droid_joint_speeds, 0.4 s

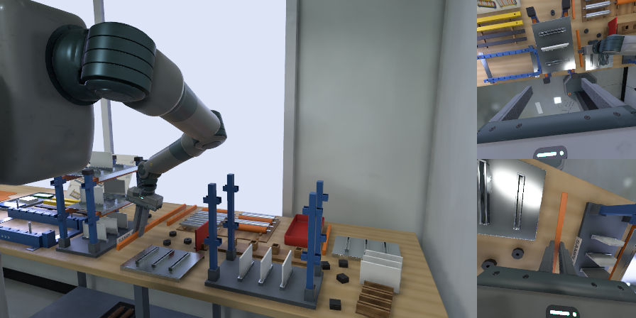R joints 73 -1 -113 70 -95 49 -110, 578 150 864, -1 26 -97, -7 96 26, 12. L joints -28 133 31 117 -58 71 -137, 498 344 1310, 0 0 -100, 0 -100 0, 128. Torso joints 896. Base. Camera -381 -622 1342, 92 35 -17, 35 -94 0

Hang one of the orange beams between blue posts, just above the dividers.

[0.55, 0.16, 0.09, 0.72, -0.13, 0.26, 1.56, 1.00, 0.00, 0.00, 0.00, 0.00, 0.00, 0.00, 0.00, 0.00, 0.001, 0.000, 0.000, 0.000]
